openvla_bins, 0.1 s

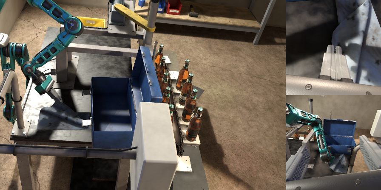R -837 -348 1245, 97 7 24, 18 43 -88, 94. L -435 21 1628, 54 72 44, -19 61 -77, 2. Camera 1177, 14 -76 -64

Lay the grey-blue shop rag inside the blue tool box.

128 128 128 128 128 128 255 125 129 119 125 146 143 12
